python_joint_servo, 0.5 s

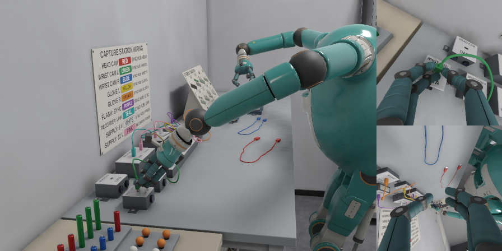R joints 67 91 -64 92 -33 77 16, 414 -309 1004, -12 74 -67, -97 7 25, 23, tips 0 -21 145, 12 19 147, -12 19 147. L joints 59 85 -74 71 -80 18 -68, 596 590 873, 70 5 -71, 31 -92 24, 5, tips 0 12 145, 12 -15 147, -12 -4 145. Torso joints 473. Base. Camera 200 1553 1275, 25 -94 -24, -97 -25 -3
right.servo_j([1.177, 1.596, -1.121, 1.606, -0.580, 1.340, 0.280])
right.gripper.move(0.023)
right.move_thumb(0.000, -0.021, 0.145)
right.move_index(0.012, 0.019, 0.147)
right.move_middle(-0.012, 0.019, 0.147)
left.servo_j([1.026, 1.485, -1.292, 1.234, -1.389, 0.319, -1.182])
left.gripper.move(0.005)
left.move_thumb(0.000, 0.012, 0.145)
left.move_index(0.012, -0.015, 0.147)
left.move_middle(-0.012, -0.004, 0.145)
torso.move(0.473)
base.move(0.000, 0.000, 0.000)

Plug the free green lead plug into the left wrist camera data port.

right.servo_j([1.178, 1.597, -1.120, 1.607, -0.580, 1.340, 0.281])
right.move_thumb(0.000, -0.020, 0.145)
right.move_middle(-0.012, 0.020, 0.147)
left.servo_j([1.021, 1.491, -1.294, 1.244, -1.391, 0.316, -1.178])
left.gripper.move(0.000)
left.move_thumb(0.000, 0.003, 0.142)
left.move_index(0.012, -0.006, 0.143)
left.move_middle(-0.012, -0.002, 0.144)
